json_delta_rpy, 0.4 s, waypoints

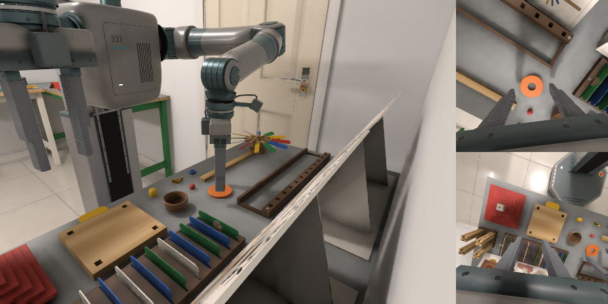R 443 -421 213, 0 0 -100, 0 100 0, 50. L 519 -105 48, 0 1 -100, 51 -86 -1, 83. Base. Camera 809 -586 356, -45 81 -39, 87 49 2

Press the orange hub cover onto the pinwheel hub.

{"right": {"position": {"x": 0.1, "y": 0.0, "z": -0.1}}, "left": {"position": {"x": 0.5, "y": 0.1, "z": -33.8}}, "base": {"forward": 0.0, "left": -0.1, "turn_left": 0.0}}
